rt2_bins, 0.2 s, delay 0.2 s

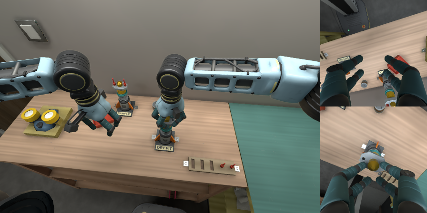R 413 27 1025, 0 0 -100, 50 -87 0, 29, tips 18 -23 131, 19 22 131, -19 13 128, -19 -13 128. L 346 232 1056, 0 0 -100, 23 97 0, 46, tips 19 31 131, 19 -31 131, -19 -31 131, -19 31 131. Base. Camera 128 13 1481, 60 9 -79, 15 -99 0

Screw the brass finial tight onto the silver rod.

0 135 127 128 128 128 217 184 128 128 128 128 128 128 128 128 128 128 127 128 128 128 128 128 128 128 151 128 128 128 128 128 128 128 128 128 128 128 128 128 128 128
